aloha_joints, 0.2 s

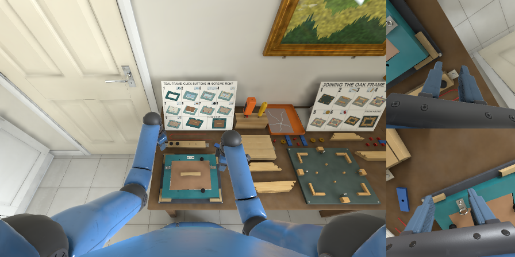R joints -10 2 104 0 -106 -66, 442 -148 75, 0 1 -100, -97 23 0, 60. L joints -5 18 81 0 -99 -39, 546 176 61, 0 0 -100, 69 72 0, 31. Torso joints 711. Base. Head 0 55. Camera 102 -1 856, 57 0 -82, 0 -100 0
[-0.086, 0.319, 1.407, -0.004, -1.726, -0.677, 0.33, -0.182, 0.043, 1.814, 0.007, -1.855, -1.153, 0.63, 0.711, 0.000, 0.000, 0.000, -0.001, 0.959]

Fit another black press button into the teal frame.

[-0.132, 0.392, 1.261, 0.000, -1.654, -0.869, 0.33, -0.057, -0.025, 1.878, -0.003, -1.853, -1.334, 0.63, 0.711, 0.000, 0.000, 0.000, -0.004, 0.960]
